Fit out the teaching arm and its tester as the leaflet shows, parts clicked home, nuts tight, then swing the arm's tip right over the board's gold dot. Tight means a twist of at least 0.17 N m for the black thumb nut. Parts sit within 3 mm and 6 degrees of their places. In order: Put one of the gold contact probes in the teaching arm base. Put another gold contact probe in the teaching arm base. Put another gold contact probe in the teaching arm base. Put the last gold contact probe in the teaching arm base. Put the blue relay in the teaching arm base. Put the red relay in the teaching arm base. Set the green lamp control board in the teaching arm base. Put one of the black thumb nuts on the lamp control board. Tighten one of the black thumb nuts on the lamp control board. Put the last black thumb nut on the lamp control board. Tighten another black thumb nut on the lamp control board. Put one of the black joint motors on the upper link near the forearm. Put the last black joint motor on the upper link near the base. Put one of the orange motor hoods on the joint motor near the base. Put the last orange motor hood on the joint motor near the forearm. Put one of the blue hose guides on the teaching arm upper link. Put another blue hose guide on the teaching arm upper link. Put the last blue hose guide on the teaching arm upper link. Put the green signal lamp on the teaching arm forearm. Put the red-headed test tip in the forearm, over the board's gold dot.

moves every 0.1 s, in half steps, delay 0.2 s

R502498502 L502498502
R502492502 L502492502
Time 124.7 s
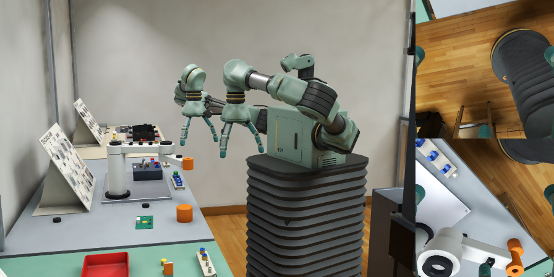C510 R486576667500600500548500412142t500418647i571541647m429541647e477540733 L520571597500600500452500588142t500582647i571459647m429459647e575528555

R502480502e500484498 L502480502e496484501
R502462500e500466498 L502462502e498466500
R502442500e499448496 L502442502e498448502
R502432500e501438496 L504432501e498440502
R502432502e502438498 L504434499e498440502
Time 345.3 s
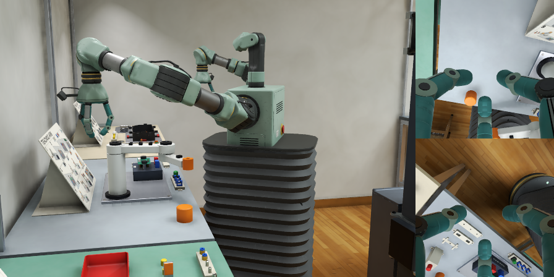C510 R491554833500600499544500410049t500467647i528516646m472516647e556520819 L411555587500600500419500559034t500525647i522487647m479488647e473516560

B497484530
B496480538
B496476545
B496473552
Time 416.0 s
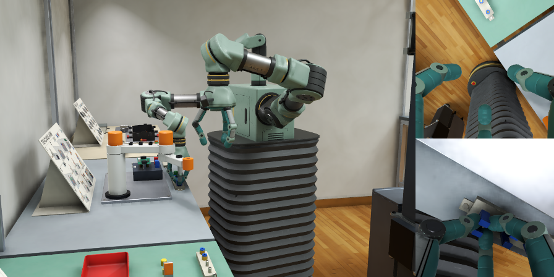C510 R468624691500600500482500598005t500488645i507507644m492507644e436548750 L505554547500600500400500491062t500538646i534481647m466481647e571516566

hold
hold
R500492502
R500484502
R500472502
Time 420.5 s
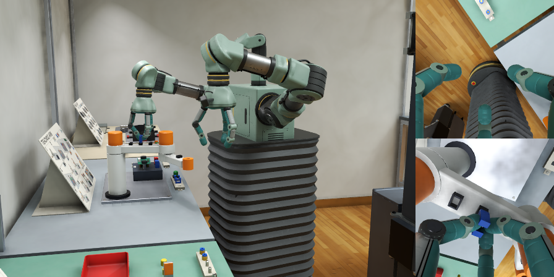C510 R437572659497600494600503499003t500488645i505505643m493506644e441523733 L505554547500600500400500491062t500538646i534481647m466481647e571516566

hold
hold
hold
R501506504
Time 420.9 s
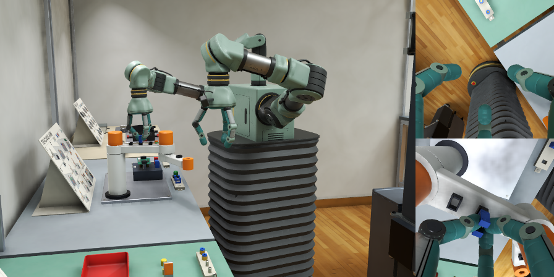C510 R437572659504600497600496499003t500488645i505505643m493506644e442523730 L505554547500600500400500491062t500538646i534481647m466481647e571516566

R501514504
R501522504
R503526504
R503526504
R503524504
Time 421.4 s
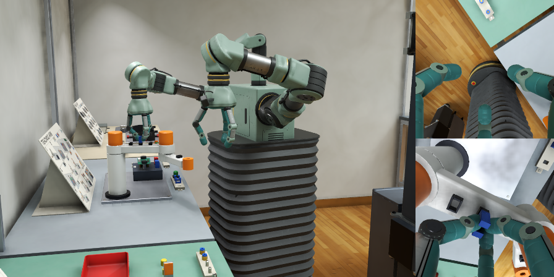C510 R436573659503600496600497499002t500489644i504506643m493507644e441524731 L506554547500600500400500491062t500538646i534481647m466481647e571516566

R502516502
R502508502
R502500502
R502492502
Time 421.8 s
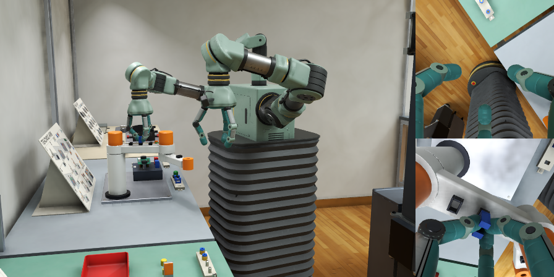C510 R436573659503600496600497499002t500489644i504505642m493507644e441524731 L506554547500600500400500491062t500538646i534481647m466481647e571516566

hold
R503492504
hold
hold
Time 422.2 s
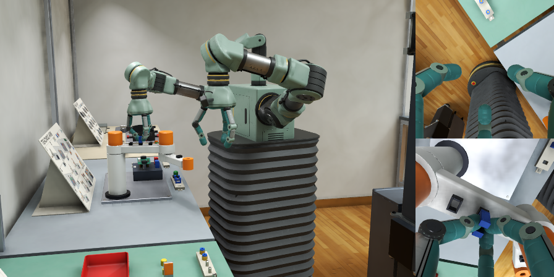C510 R436573659504600497600496499003t500489644i504505642m493507644e442524730 L505554547500600500400500491062t500538646i534481647m466481647e571516566

Ri493493495
Rt500505497i498496498m505495496
Rt500498500i506501502m497500500
R500496502t500492502i512504504m491503503
R500496502t500492502i513505504m490504503
Rt500493501i512504503m490504503
Rt500497500i505502501m496502501
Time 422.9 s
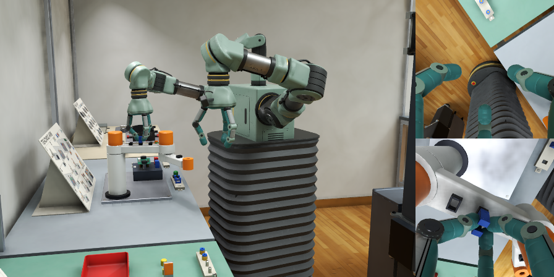C510 R437573659504600497600496499010t500485646i509507644m490507644e441524731 L506554547500600500400500491062t500538646i534481647m466481647e571516566

Rt500500499i501501500m499500500
Rt500501500i499500500
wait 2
R503492504
R503482504
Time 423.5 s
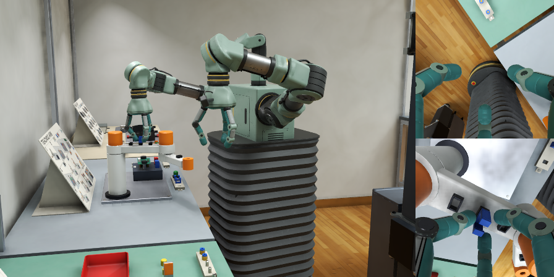C510 R436573659504600497600496499025t500480646i518510647m482510647e442524730 L505554547500600500400500491062t500538646i534481647m466481647e571516566

R503468504
R501458506t500497500i502501500m498501500
R497456519500490502500
R495462539500476502500
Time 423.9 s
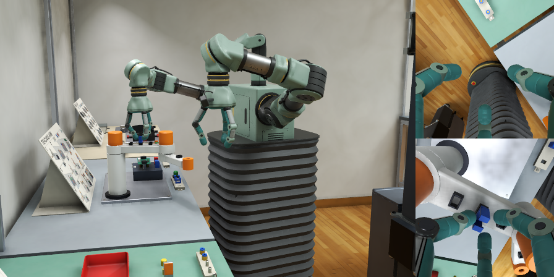C510 R437570659504600497600496499025t500480647i518510647m482510647e442522730 L505554547500600500400500491062t500538646i534481647m466481647e571516566

R494484574498448502500
R500510606499422504500
R513544626499396504500
R531568633499382506500
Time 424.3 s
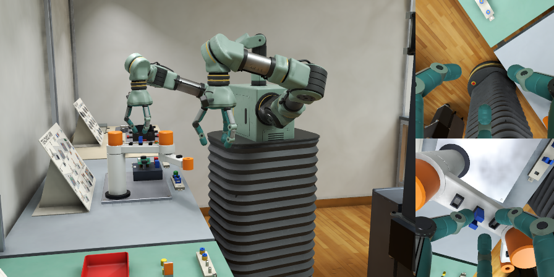C510 R436565665503600497599497515030t500477647i520511647m480511647e442518734 L506555547500600500400500491062t500538646i534481647m466481647e571516566

R552590625499376504500
R568602612501376504500
R581612596501380504500
R591616580501386504500
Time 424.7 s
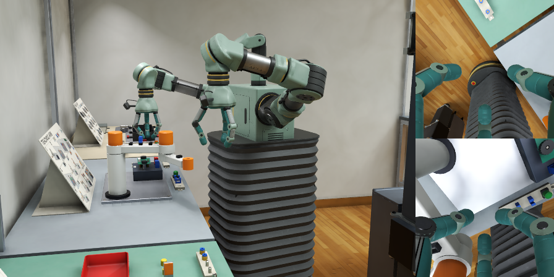C510 R440576685502600498572500570030t500477647i520511647m480511647e439521754 L505554547500600500400500491062t500538646i534481647m466481647e571516566

R597622567500396502500
R598624552502404502500
R592622539502420500500
R582616527502436500500
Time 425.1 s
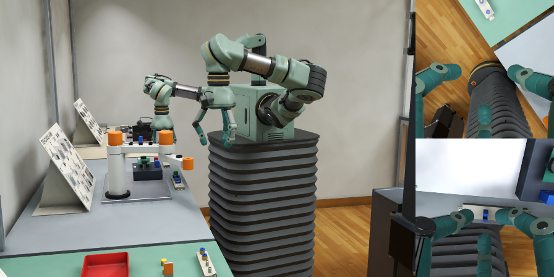C510 R454595697500600499518501598030t500477647i520511647m480511647e438530765 L506554547500600500400500491062t500538646i534481647m466481647e571516566

R557596515500458500500
R536572508
R517542505498490500500
hold
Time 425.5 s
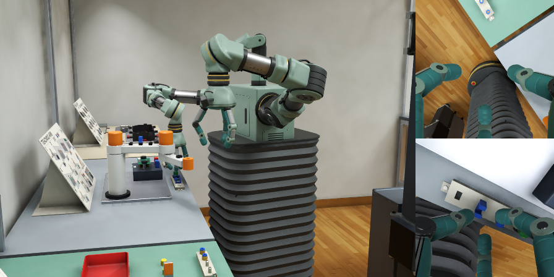C510 R465613700500600500484500599030t500477647i520511647m480511647e436541764 L506554547500600500400500491062t500538646i534481647m466481647e571516566

R505506503
hold
hold
hold
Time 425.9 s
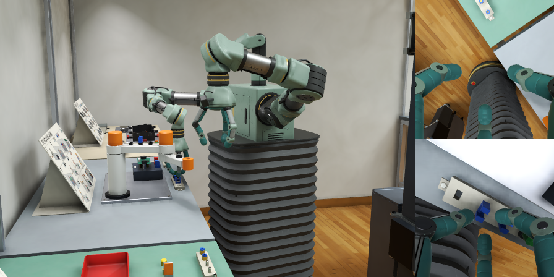C510 R467617701500600500482500598030t500477647i520511647m480511647e436544763 L505554547500600500400500491062t500538646i534481647m466481647e571516566

R500512502t500502500i497498499m503499499
R500524502t500506498i492495497m508496497
R500536502t500502499i497498499m503499499
R500538502t500506498i492496497m507496497
R500528502t500500501i499500500m500500501
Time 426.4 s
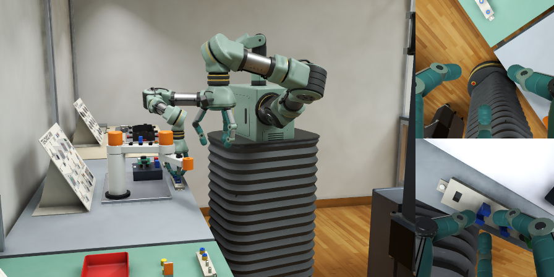C510 R467619701500600500482500598021t500480646i516509645m484509645e436546763 L506554547500600500400500491062t500538646i534481647m466481647e571516566

Rt500504499i494497498m505497498
Rt500504498i495496497m505497497
Rt500505498i494496497m506496497
Rt500508496i491494495m509494495
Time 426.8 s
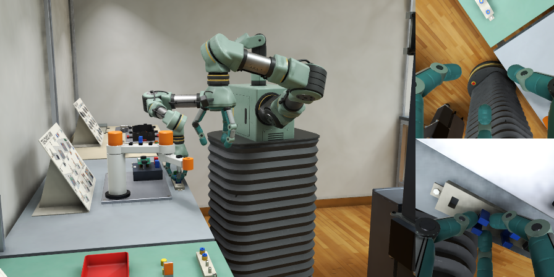C510 R467623701500600500482500598014t500483645i511507644m488508644e436549762 L505554547500600500400500491062t500538646i534481647m466481647e571516566

Rt500508496i491494494m509494495
Rt500510496i491494495m509494495
hold
Ri493494496
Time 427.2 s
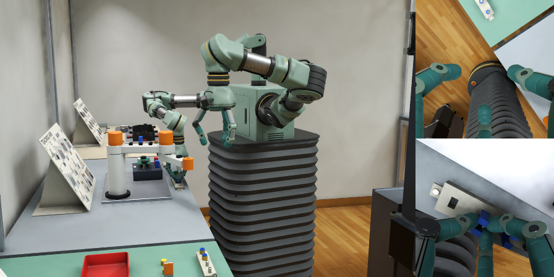C510 R467624701500600500482500598007t500484644i507506642m493506642e436549762 L505554547500600500400500491062t500538646i534481647m466481647e571516566

R502498502t500509496
Ri493493496m507494496
hold
hold
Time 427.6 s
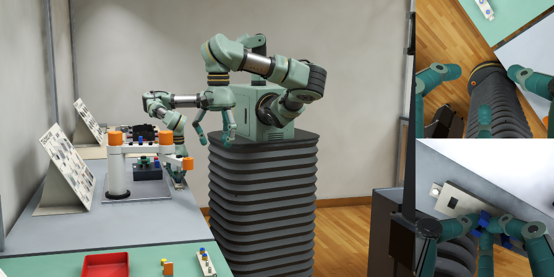C510 R467624701500600500482500598005t500486645i506506642m494506642e436549762 L505554547500600500400500491062t500538646i534481647m466481647e571516566

R502492502
R502484502
R500472500
R500460500500498500500t500509496i492493495m507494496
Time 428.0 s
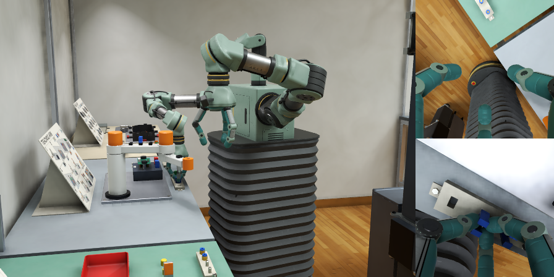C510 R467624701500600500482500598005t500486645i506506643m494506642e436549762 L505554547500600500400500491062t500538646i534481647m466481647e571516566

R493440493500492498500
R484418487500482498500t500509496
R466390469498466498500i492494495m507495495
R449368452495450497500
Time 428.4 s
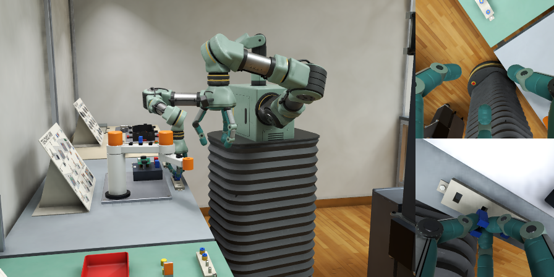C510 R466617700500600500480500598003t500487644i506505643m494505642e436546762 L506554547500600500400500491062t500538646i534481647m466481647e571516566

R434354436493438497500
R424350426491428495500
R420352420489422498500
R415356417489416498500
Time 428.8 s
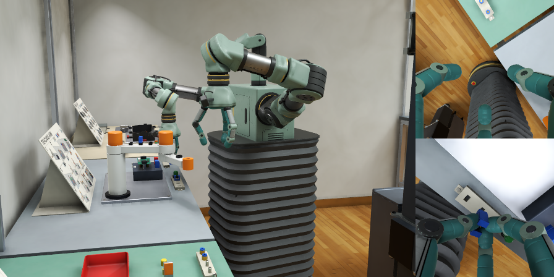C510 R458598692502600498455503589003t500487645i506505643m494505642e437532761 L506554547500600500400500491062t500538646i534481647m466481647e571516566

R412362411488412500500
R407370408486408500500
R403384405484406503500
R403404407484406503500
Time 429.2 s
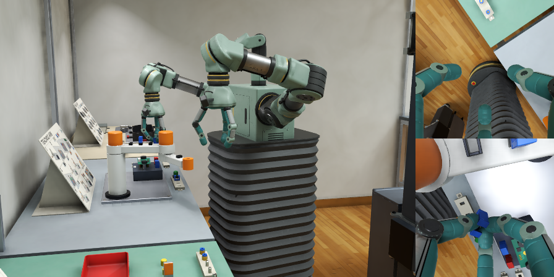C510 R444576679505600494421508561003t500487645i506505643m494505642e441517754 L505554547500600500400500491062t500538646i534481647m466481647e571516566

R413444415485414505500
R427486431487428504500
R450524454490450504500
R469542475494470503500
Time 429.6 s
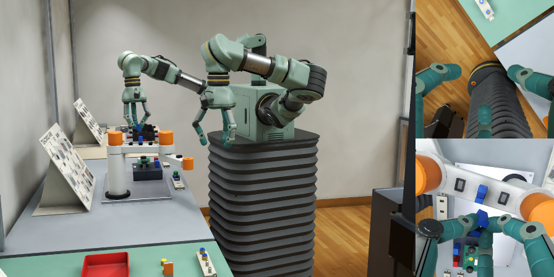C510 R430562664509599490402510517003t500487645i506505643m494505642e445510739 L505554547500600500400500491062t500538646i534481647m466481647e571516566

R486536490
hold
hold
hold
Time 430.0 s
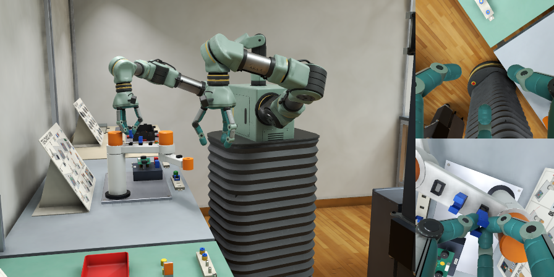C510 R424568659509599488400509499003t500487645i506505643m494505642e444514732 L505554547500600500400500491062t500538646i534481647m466481647e571516566

R503498504498500500500
hold
hold
R501506506497500505500
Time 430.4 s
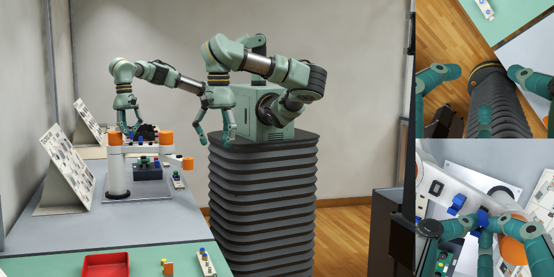C510 R424568659509599488400509499003t500487645i506505643m494505642e444515732 L506554547500600500400500491062t500538646i534481647m466481647e571516566

R499512506495500507500
R499514506
R501512504
hold
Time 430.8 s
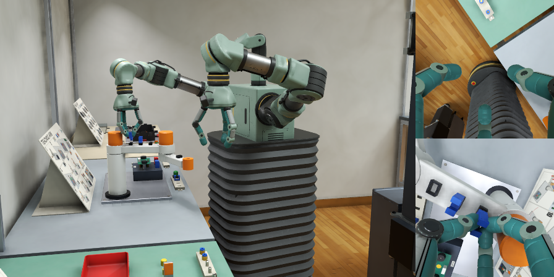C510 R424569659507599486400507498003t500487645i506505643m494505642e444515734 L505554547500600500400500491062t500538646i534481647m466481647e571516566

R500504502
R501500504
R499500506
R497498509
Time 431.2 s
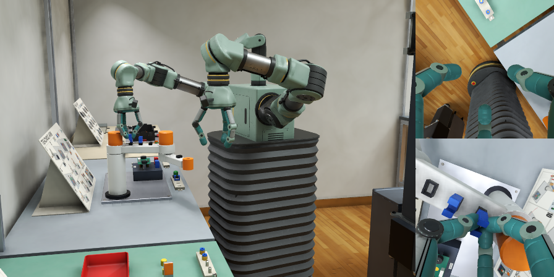C510 R424571659506599486400506498003t500487645i506505643m494505642e443516735 L505554547500600500400500491062t500538646i534481647m466481647e571516566

R497500509
R499500506503500504500
R501500504505500507500
R504500501510500512500
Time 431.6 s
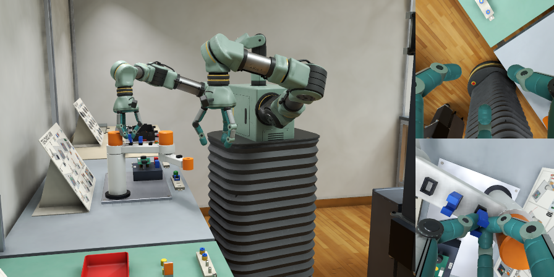C510 R423571660506599486400506498003t500487645i506505643m494505642e443516735 L506554547500600500400500491062t500538646i534481647m466481647e571516566

R506500499513500516500
R508502497517500517500
R510504496517500517500
hold
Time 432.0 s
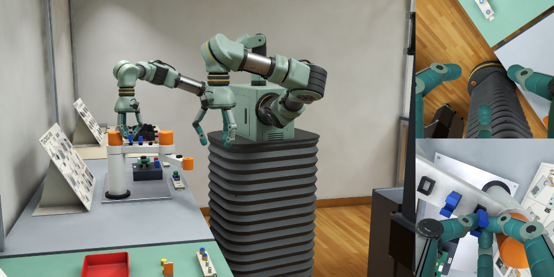C510 R423571659500600491400500499003t500486645i506505643m494504642e444515733 L506554547500600500400500491062t500538646i534481647m466481647e571516566

hold
R503498504503500504500
R503498504
hold
